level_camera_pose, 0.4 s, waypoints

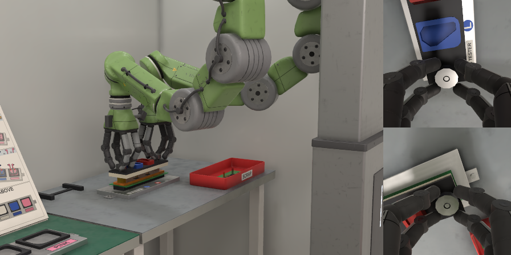R -103 326 1636, 0 100 0, 79 0 61, 16, tips 18 -16 147, 18 16 147, -18 16 147, -18 -16 147. L -188 325 1501, 0 100 0, 74 0 -67, 16, tips 18 16 147, 18 -16 146, -18 -16 147, -18 16 147. Base. Camera 407, 0 15 99, 100 0 0
R474581659500600500579500561016t500500500i500500500m500500500r500500500 L453581625500600500574500433016t500500500i500500500m500500500r500500500 B500500500

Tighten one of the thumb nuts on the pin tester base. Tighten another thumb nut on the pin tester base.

R474581659500600500515500599004t500506499i500494499m500494499r500506499 L453581625500600500600500502003t500493499i500507499m500508499r500494499
